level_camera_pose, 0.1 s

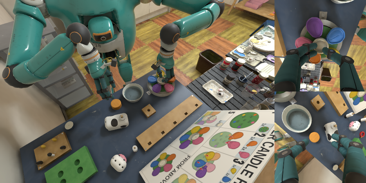R -128 434 301, 29 91 -29, -6 -29 -96, 61, tips 0 -40 146, 12 38 147, -12 38 147. L 115 499 423, 2 100 -3, -61 4 79, 13, tips 0 14 143, 12 -16 145, -12 -16 145. Base. Camera 568, -3 83 56, 100 4 0
R468609325529591471494471404061t500500500i500500500m500500500 L529625356502600497439504579013t500500500i500500500m500500500 B500500500

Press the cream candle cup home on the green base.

Rt500500499i500501500 L529626356502600497439504579023t500507503i500496502m500496502
